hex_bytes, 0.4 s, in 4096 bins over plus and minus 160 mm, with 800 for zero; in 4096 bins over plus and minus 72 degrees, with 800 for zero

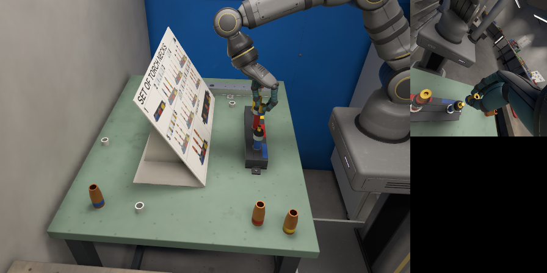R 143 444 653, 0 100 0, 80 -1 -59, 7, tips 13 29 104, 20 48 105, 5 50 106. Base. Camera 627, 0 64 77, 100 0 0

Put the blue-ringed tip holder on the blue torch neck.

7ED8118D37FB8067F2FFF7F37F1809800800800800800800800800800
